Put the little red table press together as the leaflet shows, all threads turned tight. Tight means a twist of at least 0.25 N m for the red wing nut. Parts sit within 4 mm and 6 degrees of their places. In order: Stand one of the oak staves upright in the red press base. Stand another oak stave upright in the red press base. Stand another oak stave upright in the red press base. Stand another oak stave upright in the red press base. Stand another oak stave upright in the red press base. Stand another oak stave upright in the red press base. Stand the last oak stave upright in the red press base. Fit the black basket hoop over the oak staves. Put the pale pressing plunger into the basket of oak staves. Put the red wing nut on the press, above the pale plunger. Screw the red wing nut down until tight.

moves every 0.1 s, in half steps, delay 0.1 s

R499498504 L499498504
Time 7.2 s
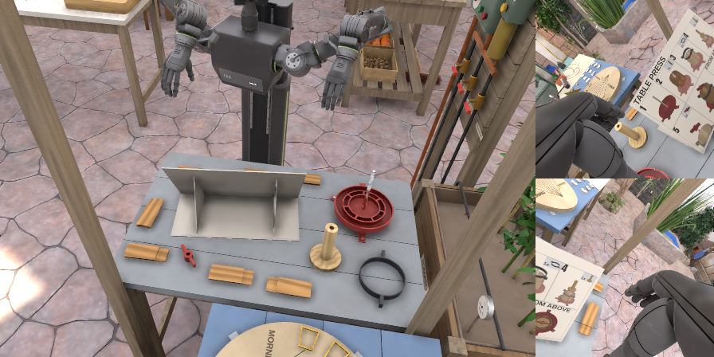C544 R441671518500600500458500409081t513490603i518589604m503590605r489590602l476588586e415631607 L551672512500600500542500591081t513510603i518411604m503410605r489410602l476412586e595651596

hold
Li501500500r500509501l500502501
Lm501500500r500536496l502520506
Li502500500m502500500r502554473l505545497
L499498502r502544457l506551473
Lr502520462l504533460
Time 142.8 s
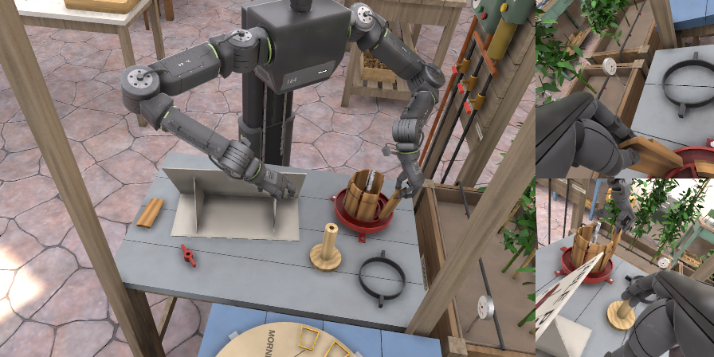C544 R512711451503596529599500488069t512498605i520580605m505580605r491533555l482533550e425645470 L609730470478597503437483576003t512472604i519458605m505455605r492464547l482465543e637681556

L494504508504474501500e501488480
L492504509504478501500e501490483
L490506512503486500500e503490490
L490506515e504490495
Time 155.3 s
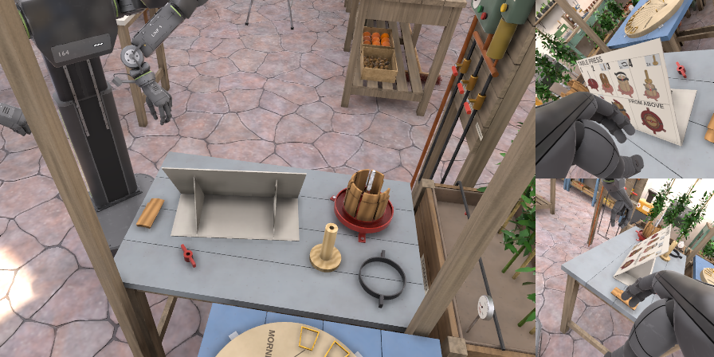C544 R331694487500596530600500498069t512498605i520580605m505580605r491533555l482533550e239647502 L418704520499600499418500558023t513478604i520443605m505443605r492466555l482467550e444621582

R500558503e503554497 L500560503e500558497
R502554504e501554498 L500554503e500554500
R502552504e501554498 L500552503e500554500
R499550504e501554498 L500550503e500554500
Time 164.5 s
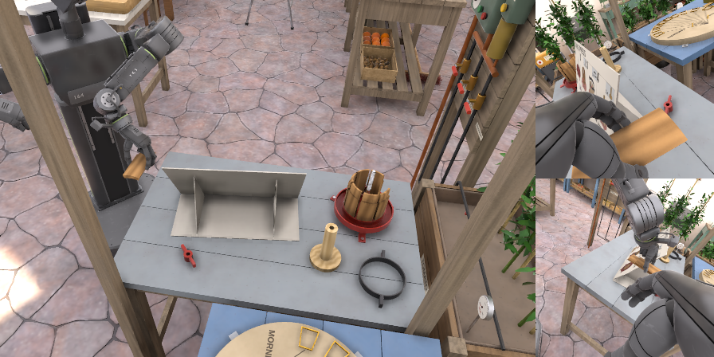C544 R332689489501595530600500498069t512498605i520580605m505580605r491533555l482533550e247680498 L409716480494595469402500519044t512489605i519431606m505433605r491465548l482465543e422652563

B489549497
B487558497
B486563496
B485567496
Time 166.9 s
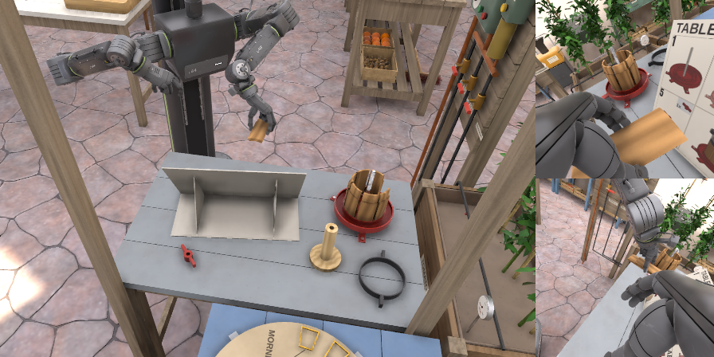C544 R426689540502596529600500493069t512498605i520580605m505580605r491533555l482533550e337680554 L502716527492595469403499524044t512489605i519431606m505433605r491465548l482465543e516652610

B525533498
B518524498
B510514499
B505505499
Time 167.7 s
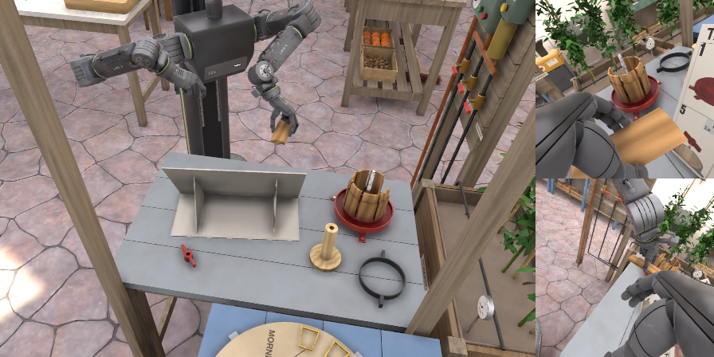C544 R441689538503596529600500492069t512498605i520580605m505580605r491533555l482533550e357680552 L517715524492595469403500524044t512489605i519431606m505433605r491465548l482465543e536652606

B531506498
B537507498
B542508498
B547509498
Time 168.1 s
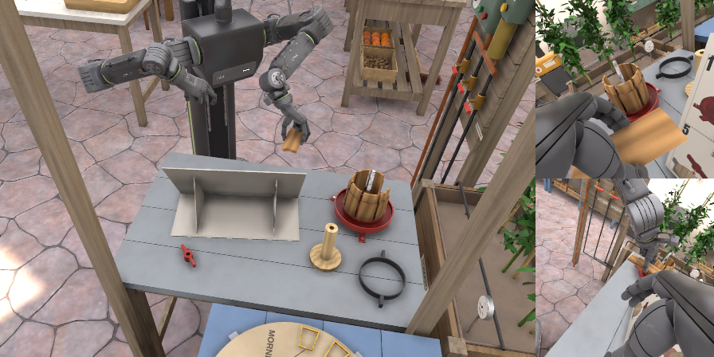C544 R452689528502596529600500491069t512498605i520580605m505580605r491533555l482533550e366680543 L528715513492595469403500525044t512489605i519431606m505433605r491465548l482465543e545652597

B552510498
B556511497
B558511497
B561511497
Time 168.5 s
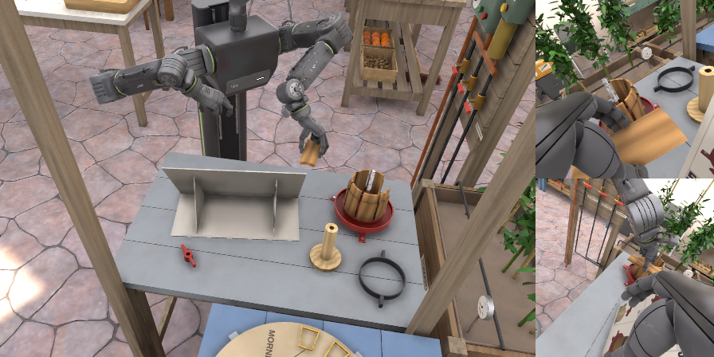C544 R466689512503596529600500491069t512498605i520580605m505580605r491533555l482533550e380680529 L542716497492595469403500525044t512489605i519431606m505433605r491465548l482465543e559652582

B563512497
B564512496
B564512496
B564512497
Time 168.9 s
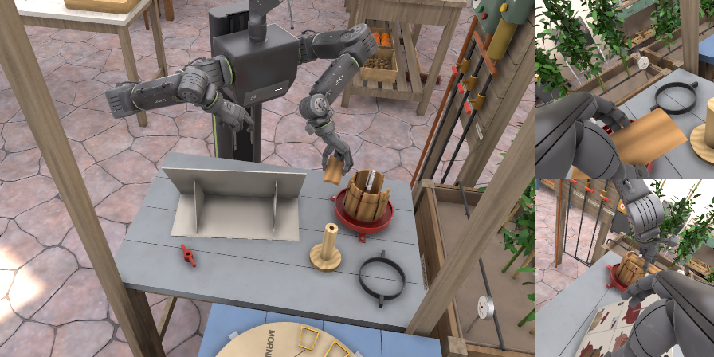C544 R483689493503596529599500490069t512498605i520580605m505580605r491533555l482533550e397680512 L559716477491595469404500526044t512489605i519431606m505433605r491465548l482465543e577652562

B564512497
B562512497
B559511497
B556511497
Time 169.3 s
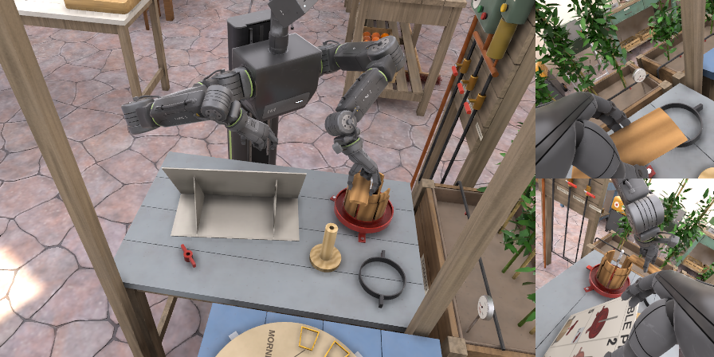C544 R499689476503596529599500489069t512498605i520580605m505580605r491533555l482533550e414680493 L574716460491595469404500527044t512489605i519431606m505433605r491465548l482465543e594652542

B553510497
B549509497
B544508498
B538507498
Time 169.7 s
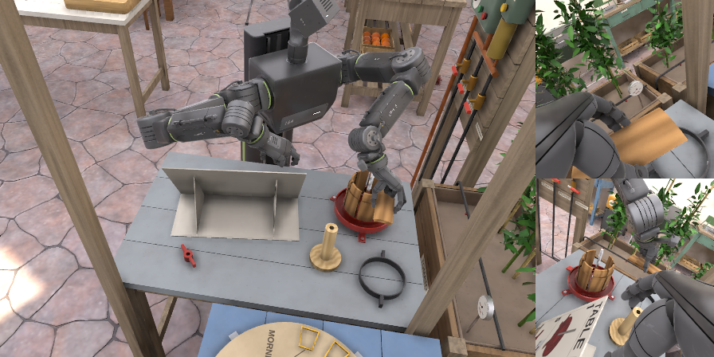C544 R513689460503596529599500488069t512498605i520580605m505580605r491533555l482533550e428680478 L588716443491595469404500528044t512489605i519431606m505433605r491465548l482465543e609652525

B533506498
B527505499
B521504499
B514503499
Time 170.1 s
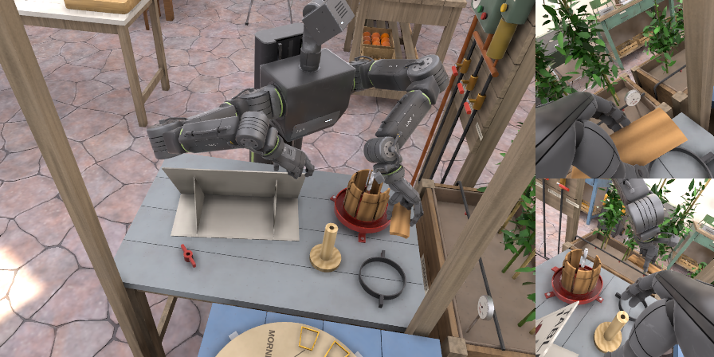C544 R523689448504596529599500488069t512498605i520580605m505580605r491533555l482533550e437680468 L598716431491595469404500528044t512489605i519431606m505433605r491465548l482465543e619652514

Lt500480497m501510498r500499499
hold
hold
hold
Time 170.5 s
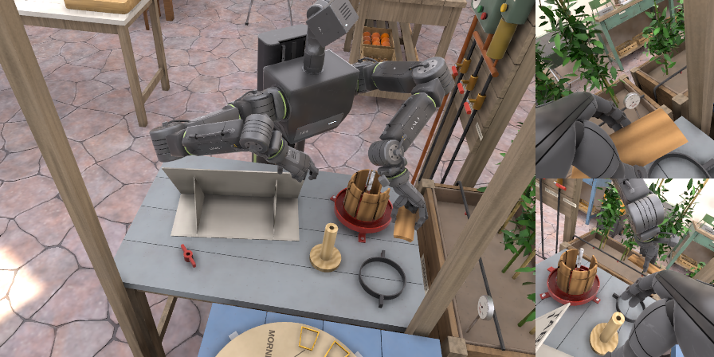C544 R524689447504596529599500488069t512498605i520580605m505580605r491533555l482533550e440680465 L599715430491595469404500529044t511489605i520432606m507433605r491464547l482465543e621652511

hold
R506500499497500500500 L503500500500500503500t503480497
R517496501484496500500t500506500i500494500m500494500 L498490496501496514500
R530494504470492502500t500512500i500488500m500488500 L492482494503492531500
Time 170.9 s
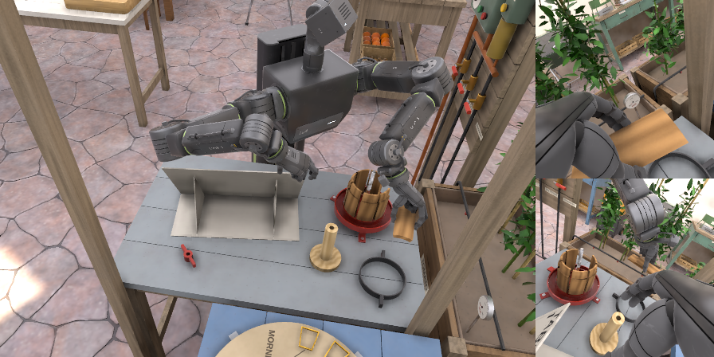C544 R524689447504596529599500488069t512498605i520580605m505580605r491533555l482533550e440680465 L599716429490595469404499529044t511489605i520432606m507433605r491464547l482465543e621652511

R544494503459490503500t500512500i500489500m500488500 L492476491504488542500
R550494502456490503500t500511500i500489500m500488500 L492476488505488548500
R551494500453490503500t500510500i500490500m500495500 L493476487505488548500
R550494502452488502500t500503500i500495500m500495500 L490476487506488546500
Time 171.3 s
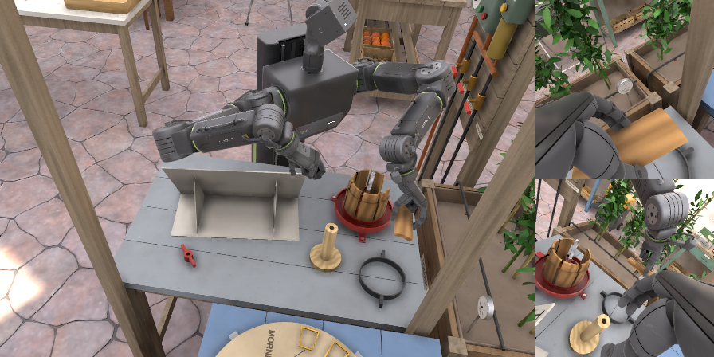C544 R531689446501600507600499493041t512512605i520566606m505565605r491533555l482533550e443678462 L597712427470591470405476522044t512489605i520432606m507433605r491464547l482465543e624655512

R548496501452488502500t500503500i500496500m500496500 L490476487506488546500
R548496501455488502500t500500499m500499500 L489476488505488548500
R548496501455490502500t500506499i500496499m500497499l500500499 L490478487505488548500
R550496502455490502500t500502500i500499500m500499500l501500500 L490478487503488547500t503480496m499510497
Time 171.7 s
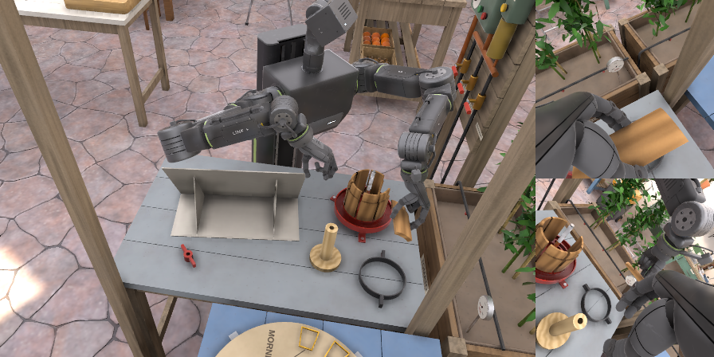C544 R539688445500598480600500500033t512516604i520561606m505562605r491533555l482533550e448674458 L594708425449581470414451514044t512489605i520432606m507433605r491464547l482465543e627659511

R550498502455490502500t500503500i500498500m500497500 L490478487505488548500
R548498501455488502500t501510498i499495499m500494498r500501498l500501499 L489478488505488548500e505524494
R548500501453488503500t500500501i500501500m501500500r500501500l500500501e534476481 L489478488505488548500
R547498499452488502500m500502500r500500501l500500501 L489480488505488548500
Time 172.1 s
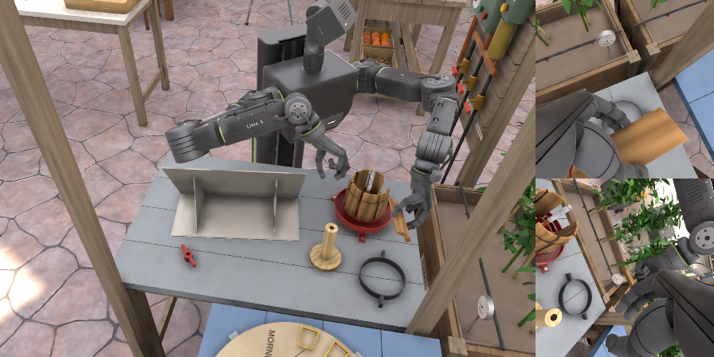C544 R547687443501590455600501506021t513523603i519557605m505557604r491534554l482533549e453671454 L592704422431565468430429507044t513489604i520432606m506433605r491464547l482465543e629664510

R547498499452490502500t500495501m500503501 L489480488505488545500
R548500501455488502500t500498500 L488480490506488546500
R550500499455488502500 L488480490506488546500
R550500499455488502500 L488480490505488548500
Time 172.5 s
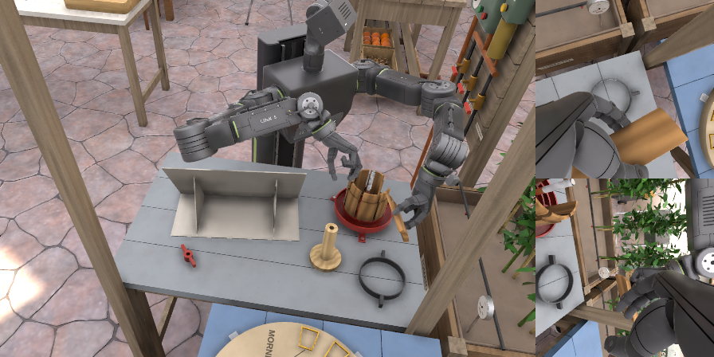C544 R555687442504574433599505512029t513519605i520560605m505560605r491534556l482533550e460668451 L590700419418546465451413500044t513489604i520432606m506433605r491464547l482465543e630668509

R548500498453488503500 L488480490505488548500
R548500498453490503500 L486480489505488548500
R548500498453490503500 L486480489505488548500
R547500499455488502500 L486480489503488547500
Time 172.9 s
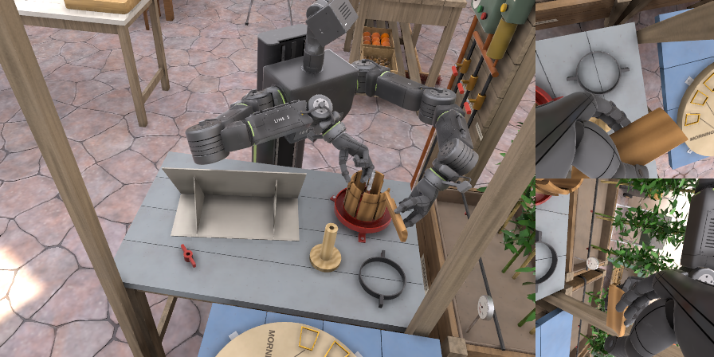C544 R564687441508554416598510516029t513519605i520560605m505560605r491534556l482533550e467666448 L587696416412523459477403495044t513489604i520432606m506433605r491464547l482465543e630674508

R548502498455488502500 L486480489503488547500
R547502497452488502500 L485480490506488546500
R547502497452488502500 L483480489506488546500
R544500497455488502500e541504487 L485480490505488545500
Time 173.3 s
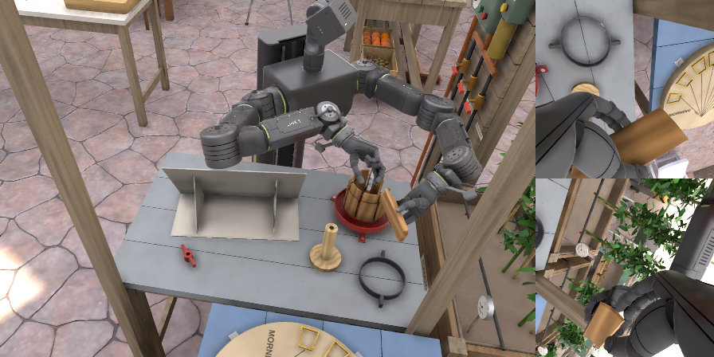C544 R572686439513530406597516519029t513519605i520560605m505560605r491534556l482533550e476666445 L585692414411500453504400491044t513489604i520432606m506433605r491464547l482465543e630680508

R531500500469492500500 L489486494502492533500
hold
L499496502501498506500
hold
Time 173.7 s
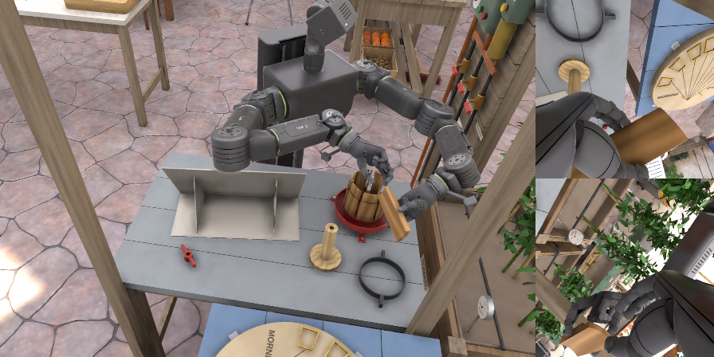C544 R577686439517514403596520520029t513519605i520560605m505560605r491534556l482533550e482666443 L583690412415486449522403490044t513489604i520432606m506433605r491464547l482465543e631684507

hold
hold
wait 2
L498498506
hold
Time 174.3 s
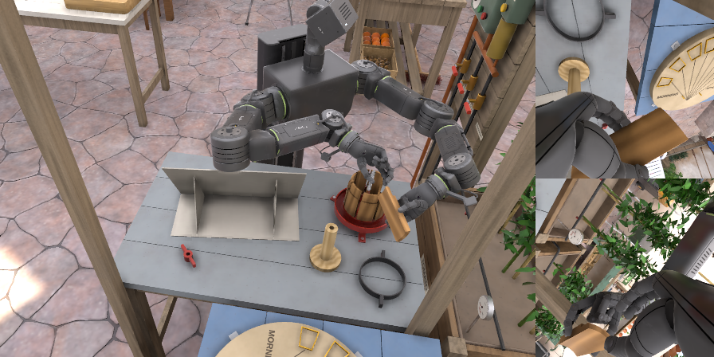C544 R577686439517514403596520520029t513519605i520560605m505560605r491534556l482533550e482666443 L583690412415486449522403490044t513489604i520432606m506433605r491464547l482465543e631684507

hold
hold
R503502484499498504500
R507504467501496506500
R508506452501496506500 Lt500481497m499510498
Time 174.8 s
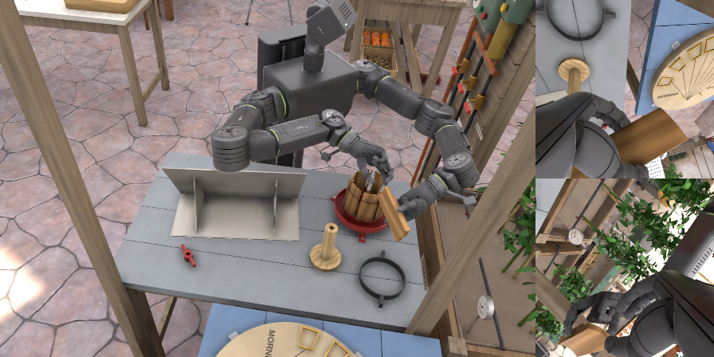C544 R577686438518514403596520520029t513519605i520560605m505560605r491534556l482533550e482667443 L583690412415486449522403490044t513489604i520432606m506433605r491464547l482465543e631684508

R509506451
R507506454500498503500
R507504459
R506502474
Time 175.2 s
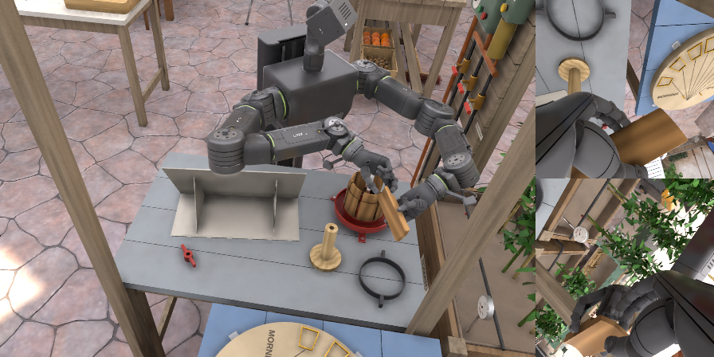C544 R579687430519515403595522522029t513519605i520560605m505560605r491534556l482533550e479669443 L583690412415486449522403490044t512489604i519432606m506433605r491464547l482465543e631684508

hold
hold
Rt500504500i500498500m500498500
Rt500506500i500496500m500495500
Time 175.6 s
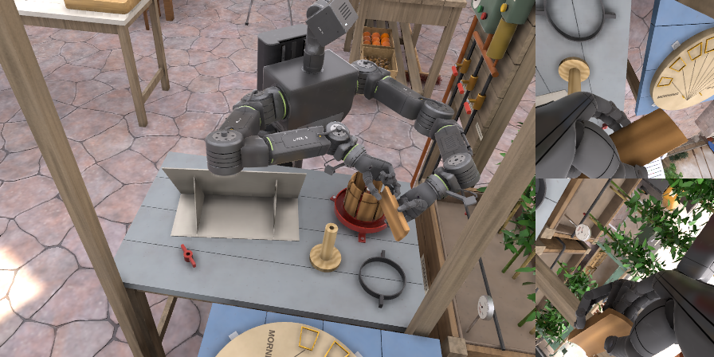C544 R579688426519515403595523522028t513519605i520559605m505560605r491534556l482533550e478669443 L583690412415486449522403490044t512489604i519432606m506433605r491464547l482465543e631684508

hold
Rt500505500i500496500m500495500
Rt500505500i500496500m500495500
Ri500496500m500495500
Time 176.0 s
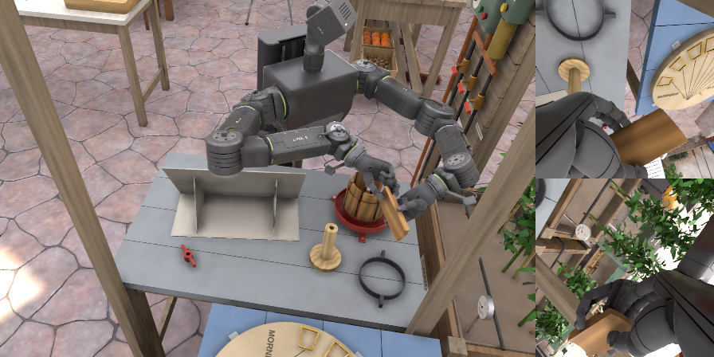C544 R579688426519515403595523522016t513525605i520554605m505554605r491534556l482533550e478670443 L583690412415486449522403490044t512489604i519432606m506433605r491464547l482465543e631684508

Rt500505500i500496500m500495500
Rt500505500i500496500m500495500
Rt500505500i500496500m500495500
Rt500501500i500496500m500499500 Lt502481497
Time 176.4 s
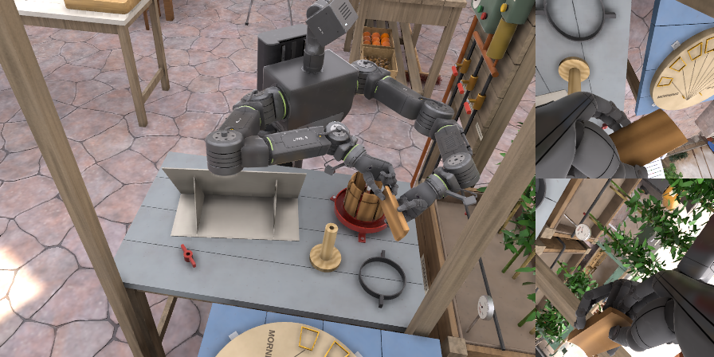C544 R579688426519515403595523522007t513530605i520550605m505549605r491534556l482533550e479669443 L583690412415486449522403490044t512489604i519432606m506433605r491464547l482465543e631684508

Rt500500499i500495500
Rt500507497i500499499m500497498r500500499
Rt501515495i499496498m500493497r500500498l500500498
Rt502521492i498494497m499491496r500500497l501500498
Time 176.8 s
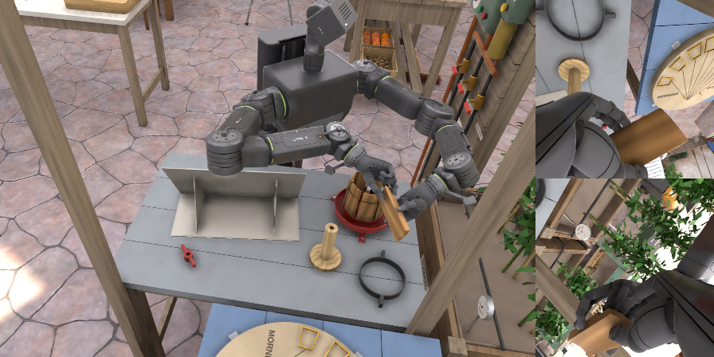C544 R579688426519515403595523522006t513529605i520547606m505548605r491534556l482533550e479669443 L583690412415486449522403490044t512489604i519432606m506433605r491464547l482465543e631684508

Ri498492497m499491496
Rt502518493r500500498l501500498
Rm499490495r500500498
Rr500500498l500500498
Rr500500498l500500498
hold
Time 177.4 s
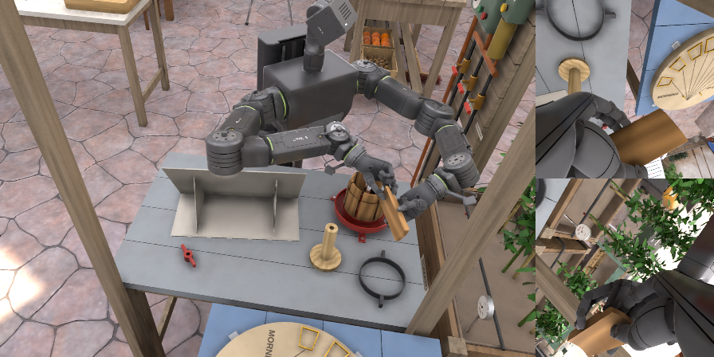C544 R579688426519515403595523522003t513532604i519548605m505548605r492533552l482533547e479669443 L583690412415486449522403490044t512489604i519432606m506433605r491464547l482465543e631684508

Rr500500498l500501498
L501498506t501490499i499505499m500505499
Lt499500500i500500501m500501500
Rr500501498l500501499 L503498505t500501500i500499500m500499500
Lt500501500i500498500m500498500
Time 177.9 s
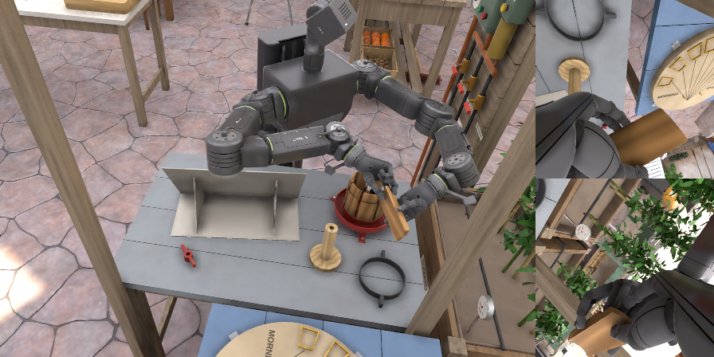C544 R579688426519515403595523522003t512532604i519548605m504548605r492533549l482534544e479669443 L583690412415486449522403490045t512490604i519431606m506433605r491464547l482465543e631684508

L512502510t500501500i500498500m500498500
L532504524t500502500i500497500m500497500e524502515
L552508535t500509500i500492500m500491500r500500502l500502502e540504530
R500498503t501518493i499491496r500501499l500501499 L568508543t501511500i500490500m499487500r500501503l500501502
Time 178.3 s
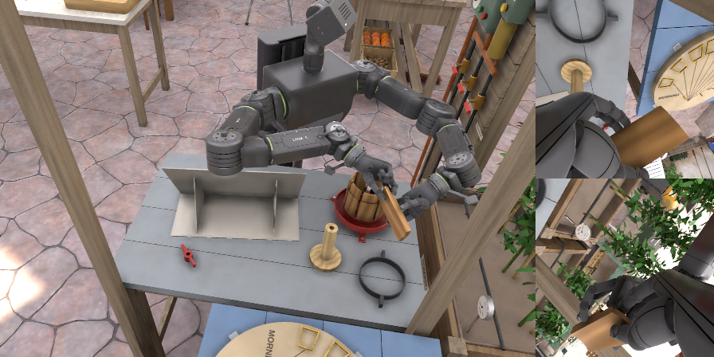C544 R579688426519515403595523522003t513532604i519548605m504547605r492534548l482535544e479670443 L586691414415486449522403490052t512492604i519428606m506429605r491464547l482465543e633685509

L567516544495506493500t501508500i500494499m499491500r500502506l500502504
L560526546490514484500m500497500l500500503
L552538547483522473500r500500503l500500502
L549542548481524466500r500500502l501500501
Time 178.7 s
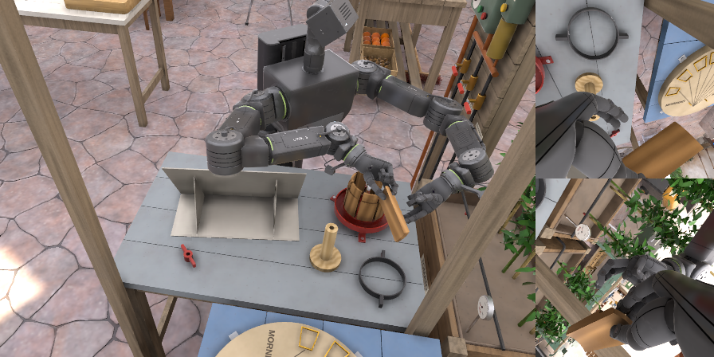C544 R580688426519515403595523522003t513532604i520547605m504547605r492535547l481536543e478670443 L596694421413488453517402493069t513502604i519421605m505419605r491466553l481466547e640686515

L548544549479526465500r500500502l501500501
L548544549478526464500l500500501
L546544551478528464500l500500501
Re503498500 L548544549479528462500r500500501l500500501e526488531
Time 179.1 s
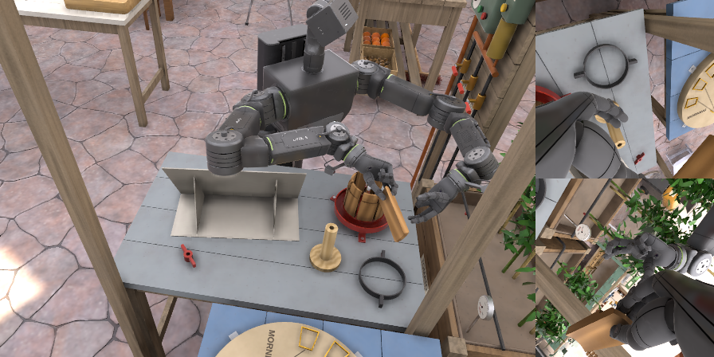C544 R579688426519515403595523522003t513532604i520547605m504547605r492535547l481536543e478670443 L604702430406502467497400504070t513502604i519420605m506419605r492466555l482466548e645687521

L546544548481526464500e524480530
L545542549481526464500e526484534
L545542549479526465500e525488539
L545542549479526465500e524482537
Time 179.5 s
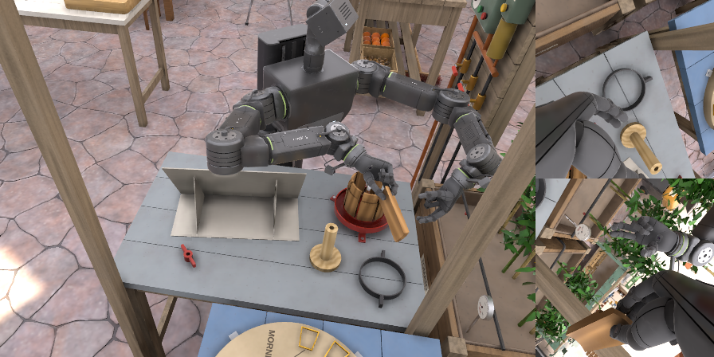C544 R580688426519515403595523522003t513532604i520547605m504547605r492535547l481536543e478669443 L611709437404517479479403515070t513502604i519420605m506419605r492466555l482466549e650685527

L546544548478526464500
L545542549479526462500
R515504520506502499500 L545542549479528462500
R542520550520508501500e573480487 L544544551481528464500
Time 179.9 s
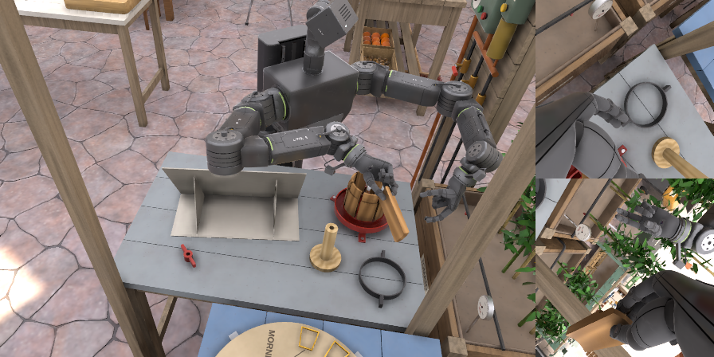C544 R580688426519515403595523522003t513532604i520547605m504547605r492535547l481536543e478670443 L619717445407535490464412531070t513502604i519420605m506419605r492466555l482466549e654683534

R569534580532512502500e619472486 L545544549479526465500
R585540595540514504500e641450498 L545544549479526465500
R590542602543514504500e644438517 L544544551479526465500
R588542600543514504500e636420536 L542542550479526465500
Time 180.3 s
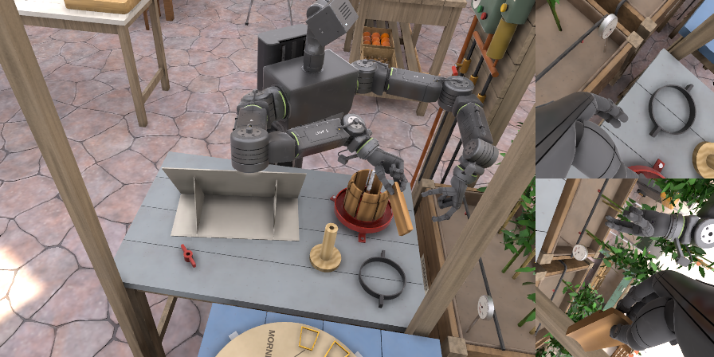C544 R588693436514529405596521520003t513532605i520547605m504547605r492535547l481536543e494666442 L627725454415553499453426547070t513502604i519420605m506419605r492466555l482466549e658683542

R583542598544514503500e629422551 L539542550479526465500e518520554
R576542593544514503500e617432559 L541544551478526464500
R570542588544514503500e603464548 L541544551479526462500
R563542585544514503500e590496535 L540544548479526462500
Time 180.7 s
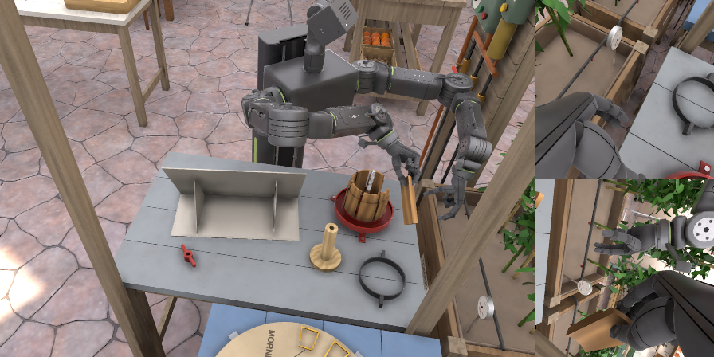C544 R604702455504555417597518517003t513532605i520547605m504547605r492535547l481536543e516653450 L635735463430571503447445565070t513502604i519420605m506419605r492466555l482466549e661686552

R555544578544514503500e579522520 L540542548481526464500
R544546572544514503500e567536513 L539544550479526465500
R535546567546514501500e553542507 L539544550479526465500
R528546564547516502500 L538546552479526465500
